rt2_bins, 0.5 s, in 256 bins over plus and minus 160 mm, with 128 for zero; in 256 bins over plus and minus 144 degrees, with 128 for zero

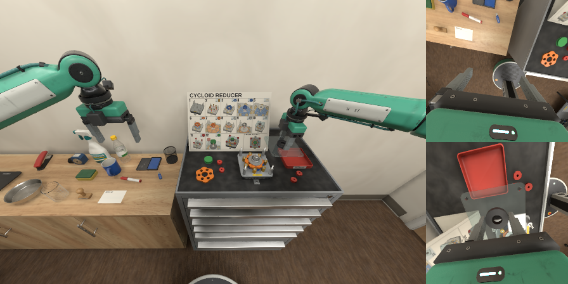R 609 -318 125, 0 2 -100, -100 0 0, 51. L 510 304 237, 0 0 -100, 0 -100 0, 110. Base. Camera 140 -2 530, 76 -1 -65, -1 -100 0

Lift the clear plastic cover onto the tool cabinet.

0 207 57 102 128 128 128 162 128 128 128 128 128 128 0 128 128 128
